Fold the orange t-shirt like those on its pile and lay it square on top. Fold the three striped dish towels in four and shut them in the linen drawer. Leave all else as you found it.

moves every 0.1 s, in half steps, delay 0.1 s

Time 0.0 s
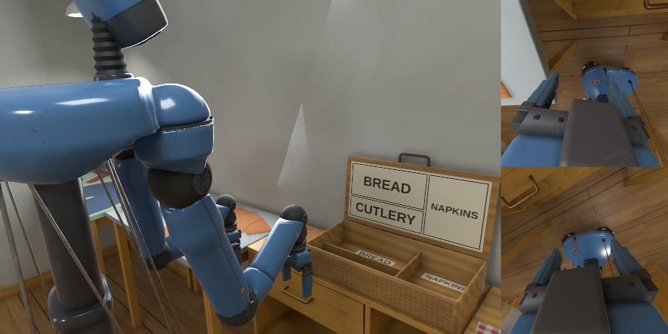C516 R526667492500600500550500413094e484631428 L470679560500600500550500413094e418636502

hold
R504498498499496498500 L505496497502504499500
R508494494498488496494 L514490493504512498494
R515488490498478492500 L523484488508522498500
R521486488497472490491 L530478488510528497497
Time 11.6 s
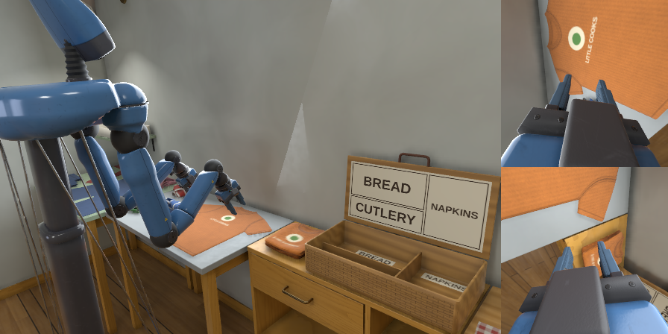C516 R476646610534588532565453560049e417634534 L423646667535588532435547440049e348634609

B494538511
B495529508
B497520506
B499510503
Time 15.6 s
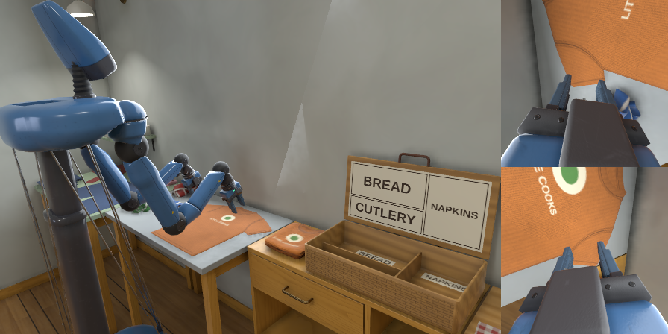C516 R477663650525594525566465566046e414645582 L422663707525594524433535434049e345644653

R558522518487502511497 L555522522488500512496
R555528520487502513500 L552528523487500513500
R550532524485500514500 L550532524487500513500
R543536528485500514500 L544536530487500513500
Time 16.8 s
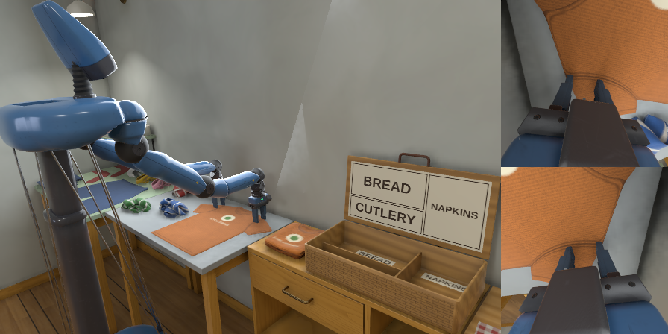C516 R499685663500600500571500570043e443617607 L444685720500600500429500430043e378612676

hold
R499504498 L499506498
R499510498 L499510498
R499512498 L499512498
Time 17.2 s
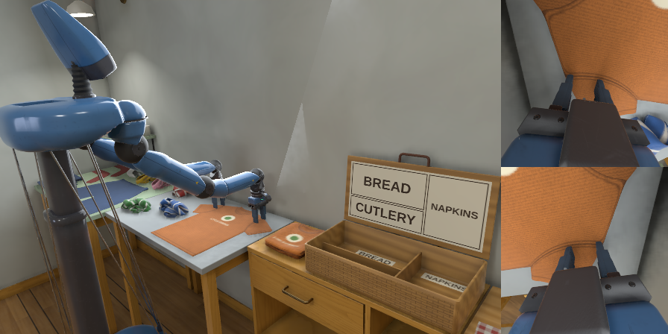C516 R499686663500600500571500570043e443618607 L443686720500600500429500430043e378612676

R497510499500500500497 L499510498500500500497
hold
L499508498498500501490
R499510498498500501496 L499508498498500501490
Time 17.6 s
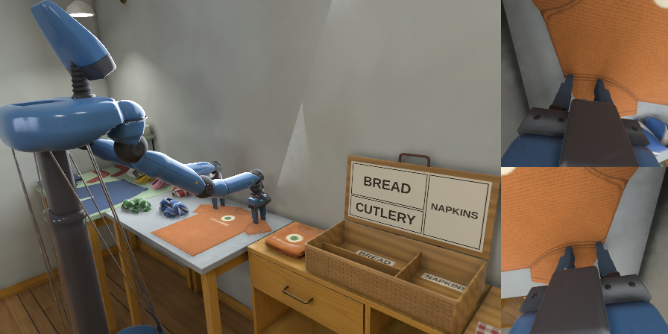C516 R499686663500600500571499570043e443617607 L443686720500600500429500430042e379612676

R499508498500500500490 L499508498500500500500
R500508500500500500503 L500508500500500500509
hold
hold
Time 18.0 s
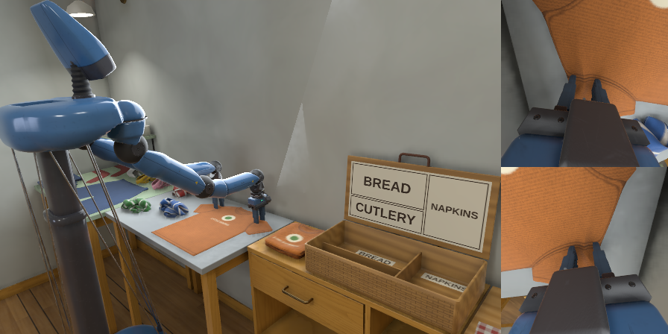C516 R499686662500600500571500570032e443617607 L443686720500600500429500430033e379612676

hold
hold
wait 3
R499508498500500500494 L498508501500500500494
hold
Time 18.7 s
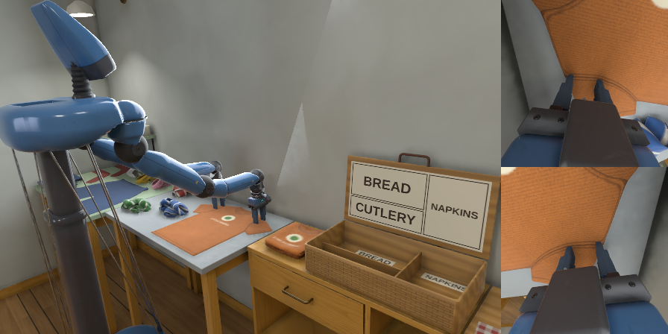C516 R499686663500600500571500570042e443617607 L443686720500600500429500430041e379612676

hold
hold
L500508500
hold
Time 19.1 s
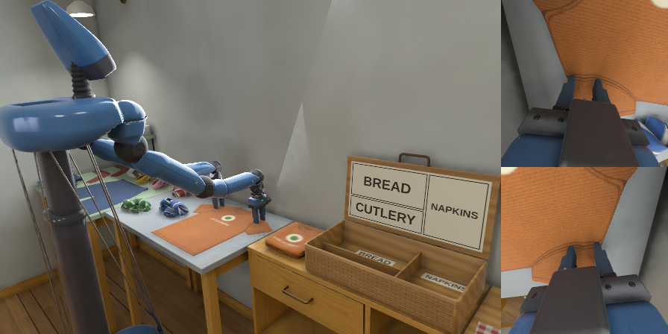C516 R499686662500600500571500570036e443618607 L443686720500600500429500430036e379612676

R500508500500500500494 L500508500501500502494
hold
L500508500500500500500
R500508500500500500493 L500508500500500500494
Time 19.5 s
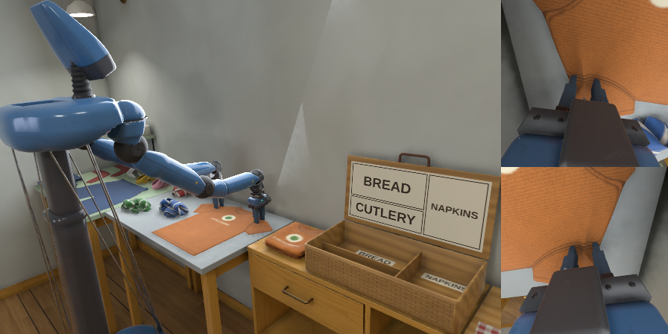C516 R499686662500600500572500570030e443618607 L443686720500600500429500430030e379612676

hold
hold
R500508500500500500494 L500508500500500500493
hold
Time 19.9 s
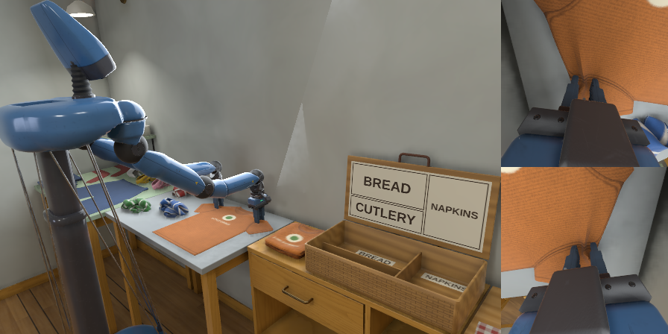C516 R499686662500600500572500570018e443618607 L443686720500600500429500430018e379612676

hold
R500508500498500501494 L500508500500500500494
hold
R500508500500500500500
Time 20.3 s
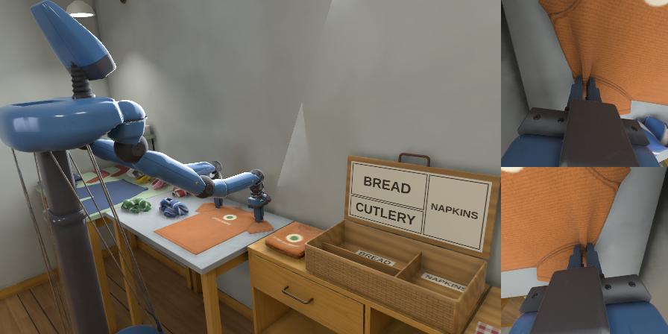C516 R499686662500600500572500570012e443618607 L443686720500600500429500430012e379612676

R500508500500500500496 L498508501500500500496
hold
hold
R500508500500500500495 L498508501498500501495
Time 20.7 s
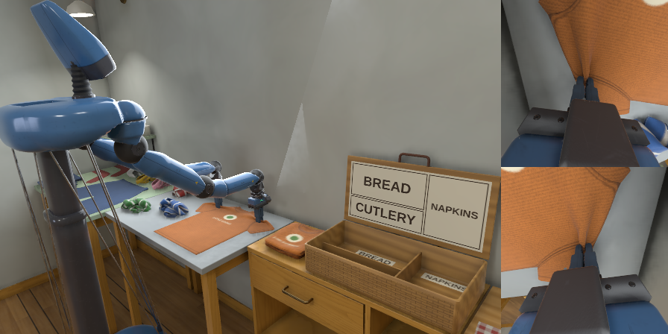C516 R499686662500600500572500570007e443618607 L443686720501600500429501430006e378613676

hold
hold
L500508500501500502500
hold
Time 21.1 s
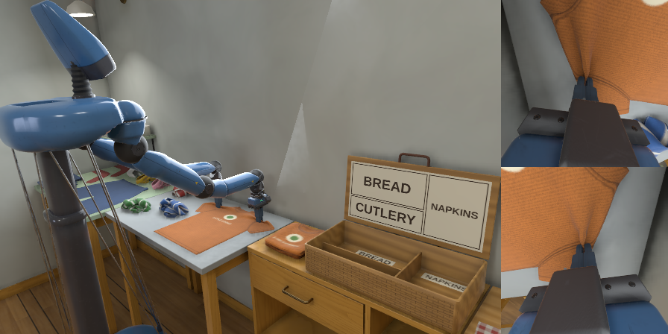C516 R499686663500600500572499570004e443618607 L443686720500600500429500430003e379612676

hold
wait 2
R499498498 L498498501
R499486498 L498486501
R500478500 L500476500
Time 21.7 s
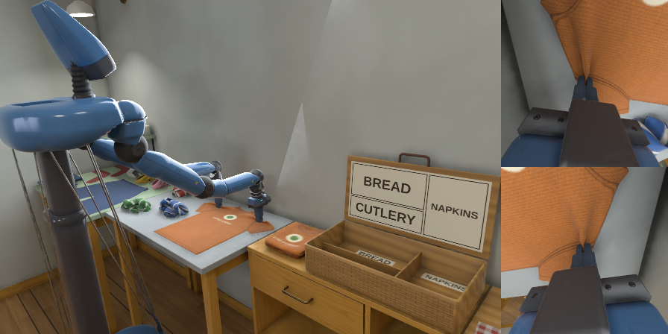C516 R499686662500600500572500570004e442619606 L443686720500600500429500430003e378613675

R500472500 L497472499
R499470498 L497472499
R499474498 L500474500
R500486500 L500484500
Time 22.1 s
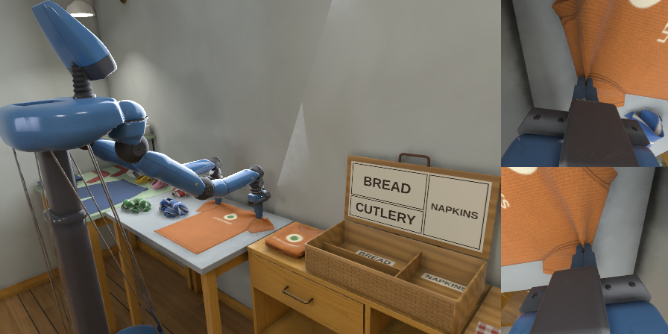C516 R499681662500600500572500570004e442619606 L443681720500600500429500430003e377614675

hold
hold
hold
hold
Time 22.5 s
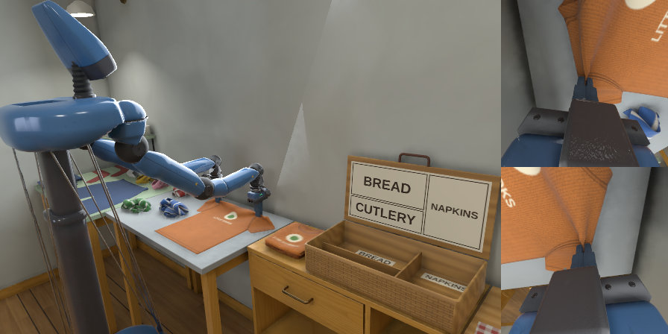C516 R499679662500600500572500570004e442619606 L443679720500600500429500430003e377614675

R500482500503500496500 L500482500503500496500
R503462501506500495500 L501464502505500493500
R503446501509500491500 L502448504509500491500
R504436503510500488500 L504434504513500489500
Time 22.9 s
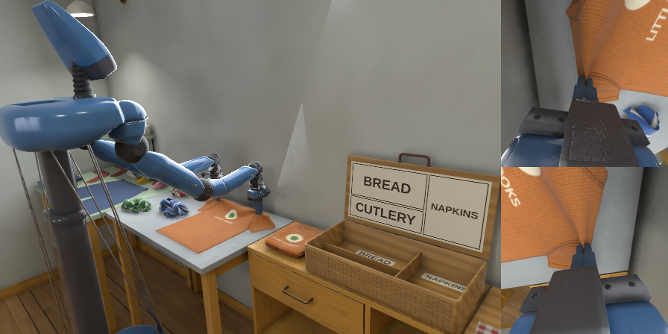C516 R499673663503600503572495570004e440622604 L443673720504600503429505430003e375618673

R502430504512500488500 L504430503512500488500
R504428503512500488500 L504430503512500488500
R504428504513500487500 L503430505513500487500
R504430504515500486500 L504428504515500486500
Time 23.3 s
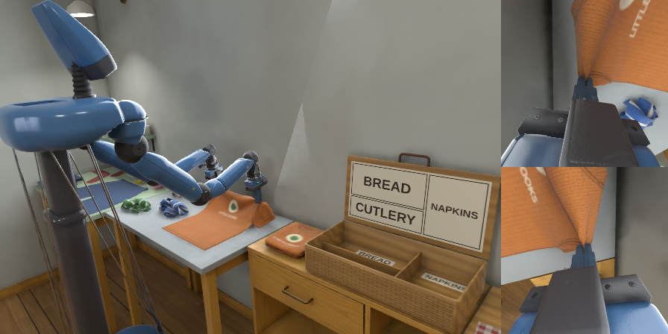C516 R500659663512599511571483569004e439624603 L444660721512599511430516431003e373621671

R504430503516500483500 L504428503516500483500
R504428503517500480500 L504428503518500482500
R504428503517500480500 L504428504518500482500
R504426504518500482500 L504428504520500481500
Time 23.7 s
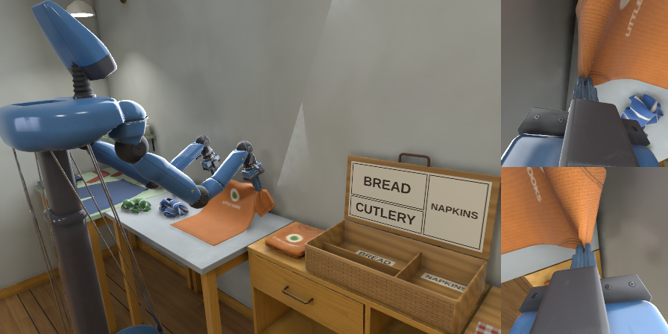C516 R501641664526593525567464565004e436627601 L445641722526593525433536435003e371624669

R504426504518500482500 L504426504520500481500
R504430504518500482500 L504430503518500482500
R504444503514500484500 L502444504513500487500
R503460501510500488500 L502462504511500490500
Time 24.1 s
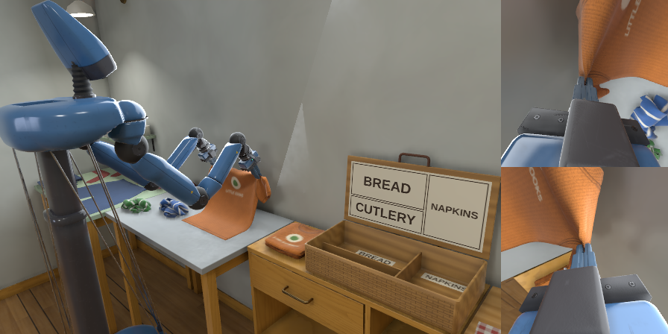C516 R502626665538585537561447559004e436627600 L446626722538585537439553441003e371625667

R501480502 L501480502
L500494500501500497500
hold
R500500500502500499500
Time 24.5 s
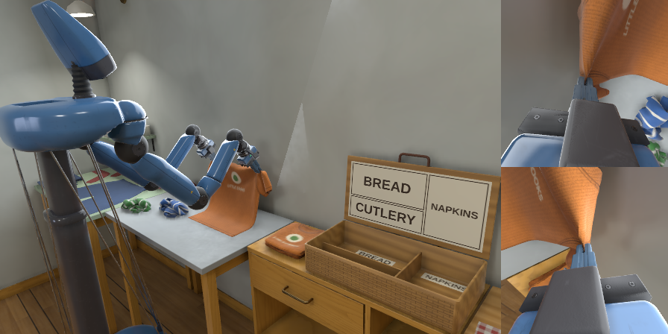C516 R502622666541582540559443558004e436627601 L446622723541582540441557443003e371625667

hold
hold
hold
hold
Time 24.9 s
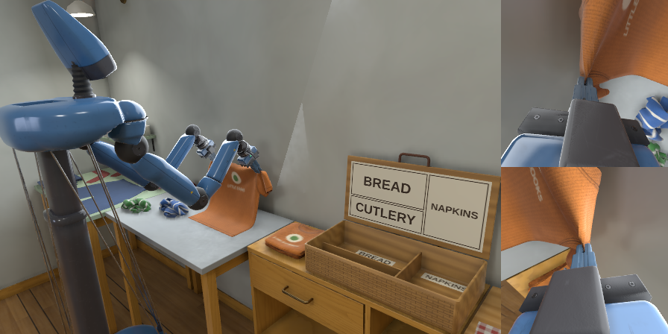C516 R502622666541582540559443557004e436628600 L446622723541582540441557443003e370625667

R499498498 L500498500
R499490498e500490500 L500490500e500490500
R500478500e500478500 L500478500e499480498
R500468500e500468500 L498468501e499468498
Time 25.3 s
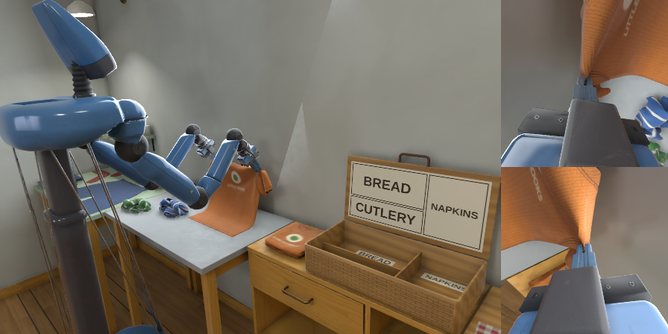C516 R502621666541582540559443557004e436627600 L447620723541582540441557443003e371625667

R499460498e500462500 L497460499e500462500
R499450498e504456503 L499450498e503458501
R499448498e504456504 L500448500e504456503
R500456500e501458502 L500456500e503460501
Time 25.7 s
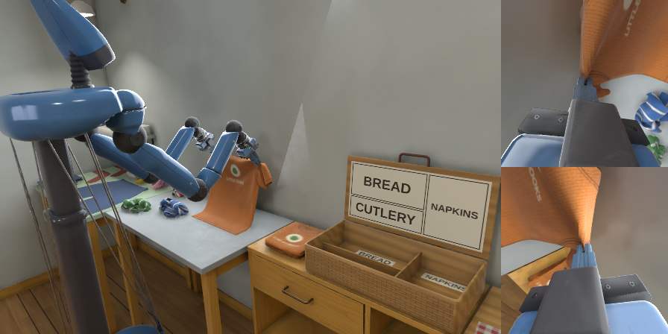C516 R502611665541582540559443557004e436618601 L446611723541582540441557443003e371616667

R500460500e500460500 L500460500e499462498
R500460500e500460500 L497460499e499462498
R500462500e499462498 L497462499e497462499
R499460498e500460500 L500460500e499462498
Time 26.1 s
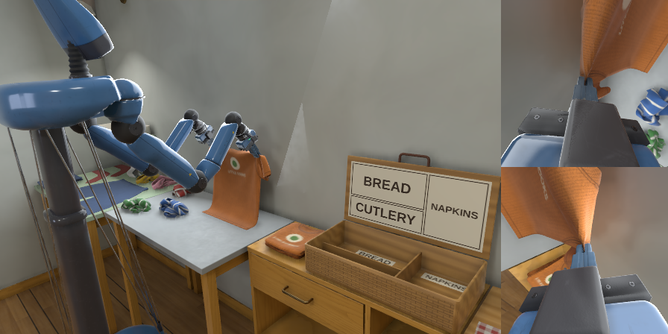C516 R502602666541582540559443557004e437609601 L446602723541582540441557443003e371607668

R499458498e500460500 L500458500e500460500
R500460500e500460500 L500460500e499462498
R500460500e500460500 L500460500e499462498
R500460500e500460500 L498460501e499462498
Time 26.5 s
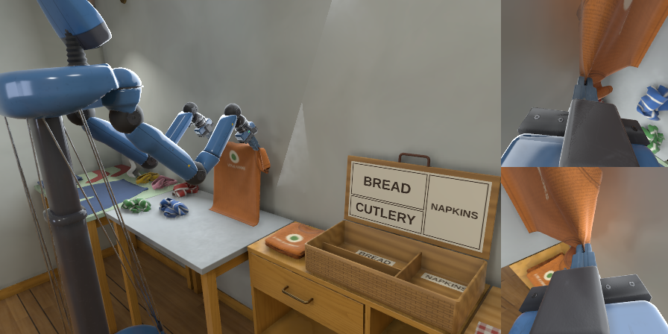C516 R502593666541582540559443557004e437600601 L447593723541582540441557443003e371598668

R499460498e500460500 L497460499e499462498
R497458499e500460500 L499458498e499462498
R499458498e500460500 L500458500e500460500
R500458500e500460500 L500458500e500460500
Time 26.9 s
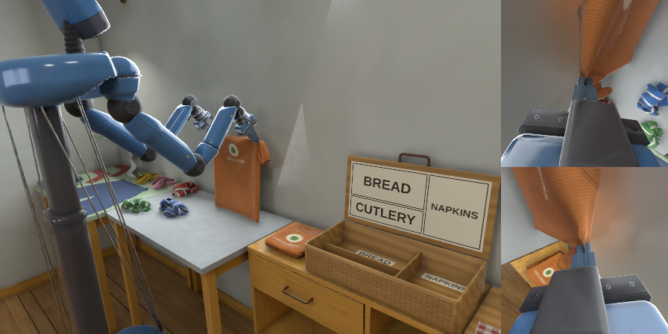C516 R502584666541582540559443557004e437591601 L446584723541582540441557443003e371589668

R500462500e500462500 L500462500e499462498
R500464500e499462498 L500464500e499464498
R500468500e496464497 L497468499e496466497
R499476498e496472496 L497476499e494472496
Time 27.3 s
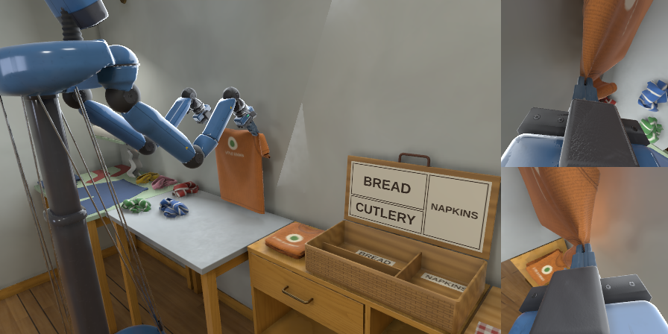C516 R502575666541582540559443557004e436583601 L447575723541582540441557443003e371580668

L500488500502500499500
hold
hold
hold
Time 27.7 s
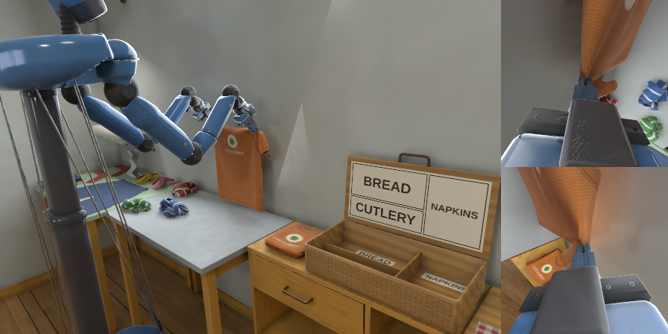C516 R502574665541582540559443557004e436579600 L446573723541582540441558443003e370577667

hold
hold
L497498499
hold
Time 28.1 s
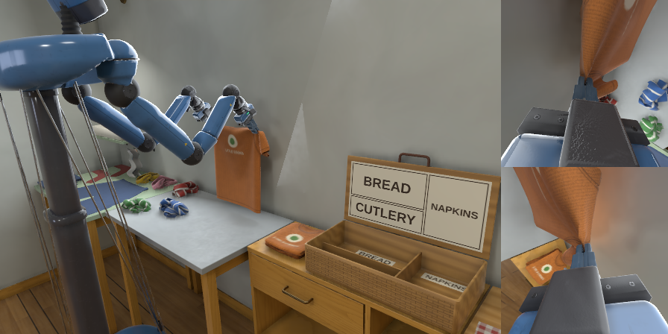C516 R502574666541582540559443557004e436579600 L447573723541582540441558443003e370577667

hold
R500498500
hold
hold
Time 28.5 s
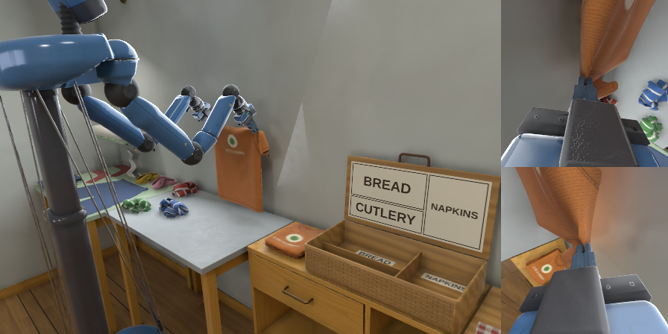C516 R502573666541582540559443557004e436579600 L446573723541582540441558443003e370577667

hold
hold
hold
hold
hold
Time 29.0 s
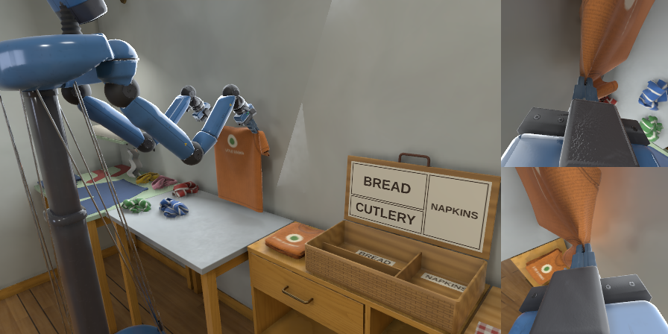C516 R502573666541582540559443557004e436579600 L446573723541582540441558443003e370577667

hold
hold
hold
hold
R508508507 L508508507
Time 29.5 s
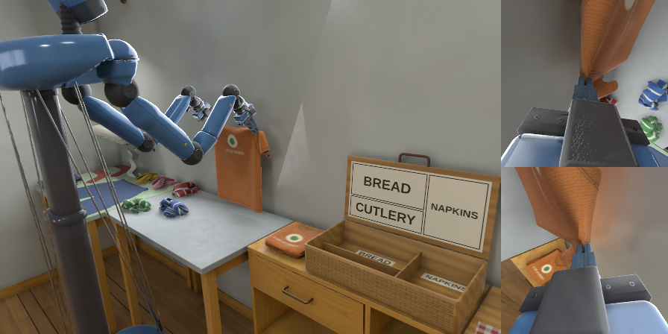C516 R502573666541582540559443557004e436579600 L446573723541582540441557443003e370577667

R515522513 L513522513
R515536513 L513538513
R510548506 L509550504
R491544487 L490546485
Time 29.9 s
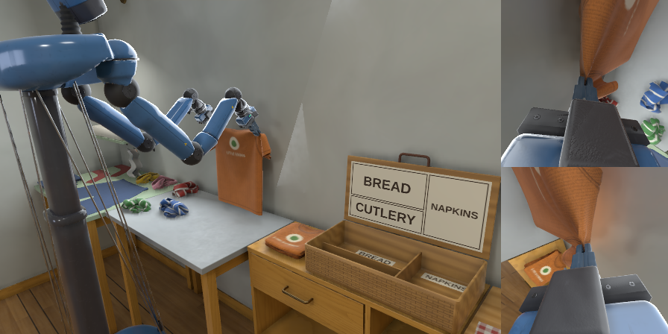C516 R505580668541582540559443557004e435580599 L449580725541582540441557443003e369578666

R470536466 L471534468
R459530458 L460530460
R459530458 L457530459
R463534461 L461534461
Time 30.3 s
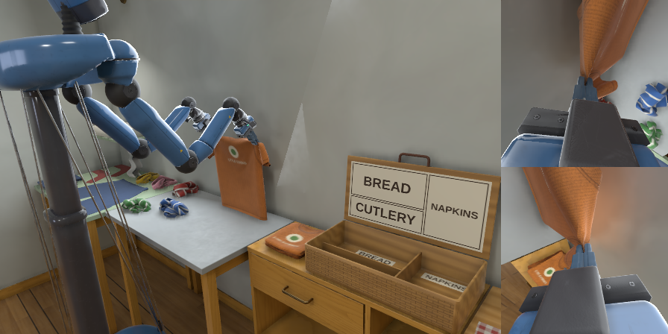C516 R500588662541582540559442557004e429586593 L444588720541582540442558443003e363585662

R464538464 L464538464
R467540465 L465540466
R467540465 L465540466
R464538464 L464538464
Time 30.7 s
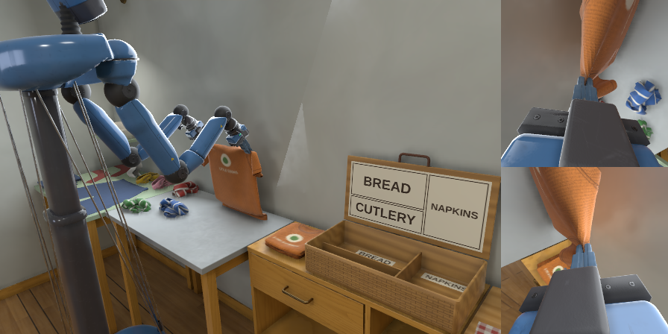C516 R491597653541582540559442557004e418595582 L435597710541582540442558443003e351594653

R463538462 L463538462
R463538462 L463538462
R464540464 L464540464
R465540466 L466540468
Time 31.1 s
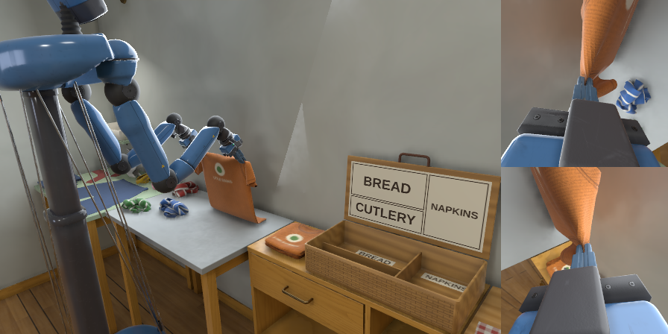C516 R483606645541582540558442557004e408600573 L427606702541582540442558443003e340599646

R466540468 L466540468
R466542468 L466540468
R466542468 L463542467
R465542466 L463542467
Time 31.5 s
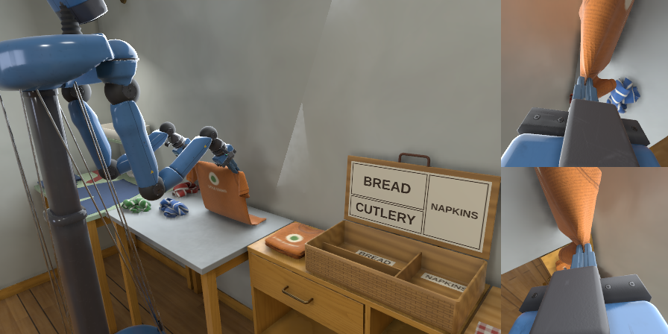C516 R475615637541582540559443557004e398602563 L419615695541582540442558443003e328602639

R465542466 L466544468
R468542467 L467544470500500500500
R469544469 L466544468
R469544469 L468544467
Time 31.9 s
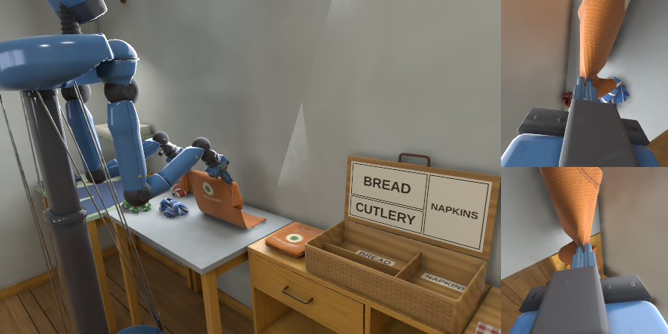C516 R468625630541582540559442557004e388602553 L412625687541582540441557443003e316603634

R468544467 L467544470
R466544468 L467544470
R466544468 L466544468
R469544469 L466544468
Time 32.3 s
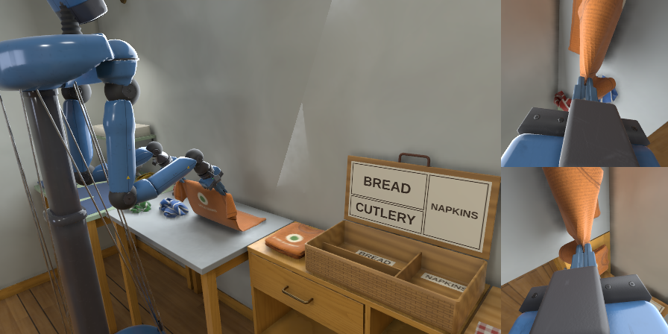C516 R461634624541582540559443557004e381601546 L405634681541582540441557443003e308602631

R469544469 L467544470
R466544468 L467544470
R466544468 L467544470
R469544469 L466546468
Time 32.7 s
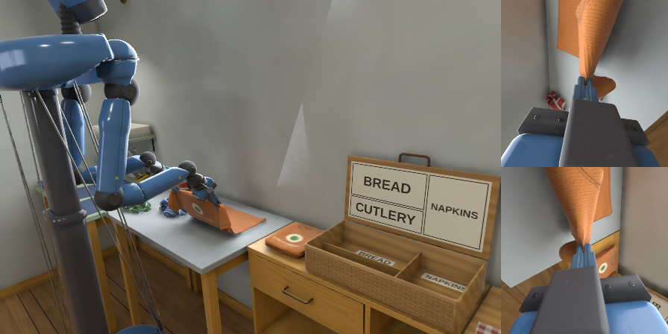C516 R454644617541582540559443557004e372598538 L398644674541582540442557443003e297600628

R469544469 L466546468
R469544469 L467544470
R469546469 L469544469
R467544470 L467544470
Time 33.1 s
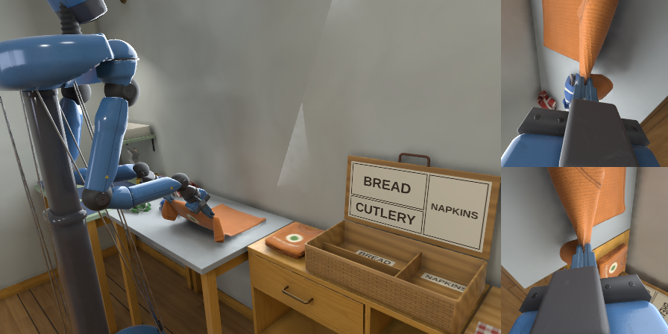C516 R446655609541582540559442557004e364594531 L390655666541582540441558443003e287597629

R466544468 L467544470
R466544468 L466544468
R468542467 L466542468
R465542466 L466542468
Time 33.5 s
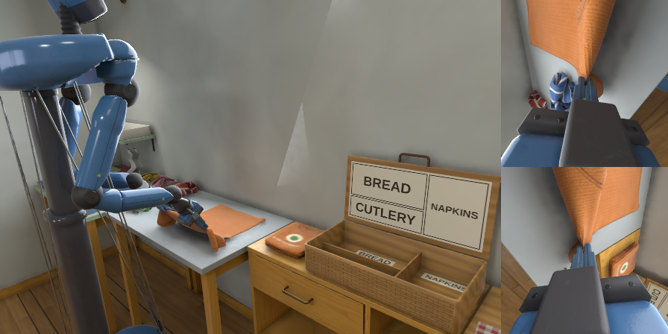C516 R439665601541582540559442557004e359590526 L383665659541582540442558443003e281595634

R466540468 L466540468
R474530475 L474532475
R483520484 L483522484
R493510490 L491510491
